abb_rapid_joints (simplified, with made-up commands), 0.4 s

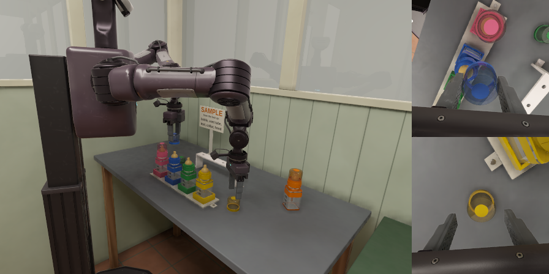R joints 96 35 -119 97 -64 2 157, 477 -176 76, 0 0 -100, 12 99 0, 68. L joints 120 39 -115 139 -70 12 -37, 312 129 211, 0 1 -100, 70 71 1, 48. Torso joints 771. Base. Camera 79 -915 518, 33 90 -27, 94 -34 4
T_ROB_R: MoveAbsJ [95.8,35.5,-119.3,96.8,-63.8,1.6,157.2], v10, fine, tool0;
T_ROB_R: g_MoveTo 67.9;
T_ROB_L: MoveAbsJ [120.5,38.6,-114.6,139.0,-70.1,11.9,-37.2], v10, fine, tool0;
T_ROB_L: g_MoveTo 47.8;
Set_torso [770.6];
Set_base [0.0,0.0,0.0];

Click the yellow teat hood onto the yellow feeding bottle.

T_ROB_R: MoveAbsJ [96.0,35.5,-119.3,97.2,-63.9,1.5,157.4], v10, fine, tool0;
T_ROB_L: MoveAbsJ [116.5,30.3,-113.2,136.6,-67.6,9.0,-31.1], v150, fine, tool0;
T_ROB_L: g_MoveTo 38.0;
Set_torso [769.7];
Set_base [-0.1,-0.1,0.0];
